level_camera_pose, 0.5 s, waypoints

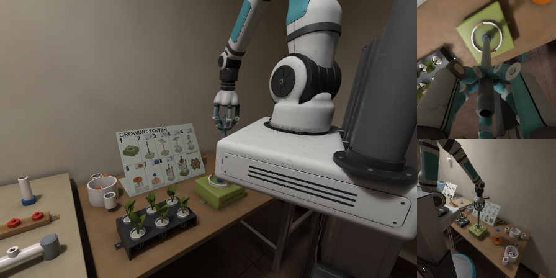R 76 184 771, -1 100 0, 73 0 -68, 15, tips 0 -16 146, 14 -4 146, 8 13 146, -11 12 146, -16 -6 147. Base. Camera 1254, 1 30 95, 100 -5 0
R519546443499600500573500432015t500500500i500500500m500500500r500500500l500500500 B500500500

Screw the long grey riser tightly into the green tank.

R519546443500600500568500427019t500498500i502499500m502501500r499501500l499500500
